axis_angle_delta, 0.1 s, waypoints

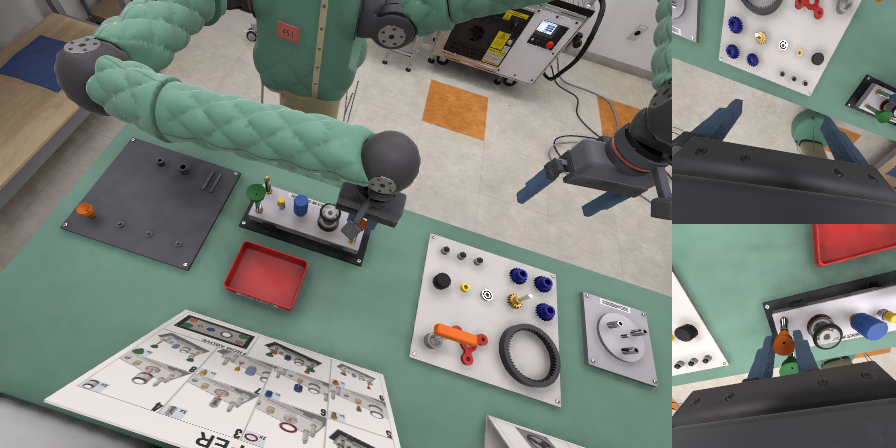R 722 224 121, 0 0 -100, -15 -99 0, 26. L 688 532 273, 0 0 -100, 0 -100 0, 110. Base. Camera 1011 140 678, -45 6 -89, -14 98 13

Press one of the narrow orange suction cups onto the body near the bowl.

right position: 0.0 0.0 -0.9; rotation: -0.48 -0.45 -0.76 0.8; gripper: 1.5
left position: 0.0 0.0 0.0; rotation: 0.63 -0.78 -0.03 0.1
base: 0.0 0.0 0.0
